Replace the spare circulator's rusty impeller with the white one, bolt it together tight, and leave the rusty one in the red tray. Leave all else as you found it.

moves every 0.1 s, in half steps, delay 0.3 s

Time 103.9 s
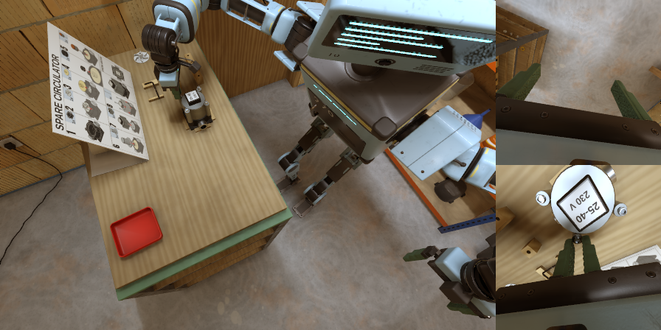C566 R443678392500600500483500401013e473631464 L604657249501600500559500419110e677615272

R503502503500618500500
R504500501500618500500
R504500499501618498500e502494501
R503500497500620500500
R502498492500620500500
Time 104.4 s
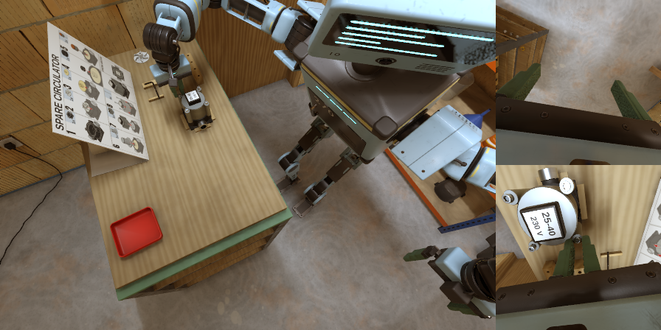C566 R444678393499600500405499470013e473631465 L605657249501600500559500419110e677615272

R498498491500618500500e498488491
R494500494502618501500
R492500498502618501500
R496500501500618500500
R499500504500618500500e503492503
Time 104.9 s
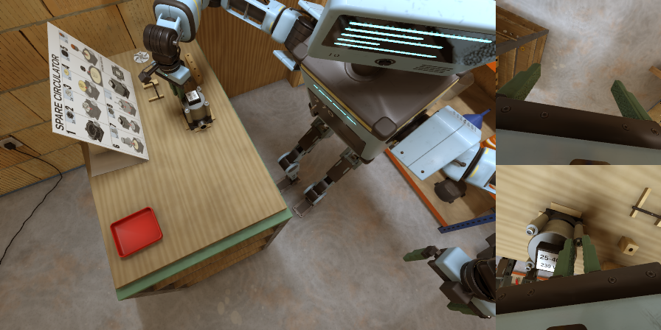C566 R444678392500600500430500572013e473628464 L604657249501600500559500419110e677615272

R500500506500618500500
R501500504500618500500
R501502502500618500500
R504500499500616500500e502494501
R507500496501608498500
